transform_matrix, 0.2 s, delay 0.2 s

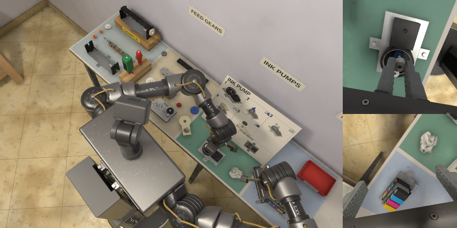R 380 -373 236, 0 0 -100, 55 84 0, 110. L 412 -122 70, 0 0 -100, -99 -13 0, 16. Base. Camera -26 -244 1385, 28 28 -92, 76 -65 3
right matrix: -0.835 0.550 -0.003 0.380 0.550 0.835 0.004 -0.373 0.004 0.002 -1.000 0.236; gripper: 0.110
left matrix: 0.130 -0.992 0.001 0.412 -0.992 -0.130 0.002 -0.122 -0.002 -0.001 -1.000 0.070; gripper: 0.016
base: 0.000 0.000 0.000

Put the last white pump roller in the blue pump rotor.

left matrix: 0.130 -0.992 0.004 0.413 -0.992 -0.130 0.000 -0.122 0.000 -0.004 -1.000 0.052; gripper: 0.010
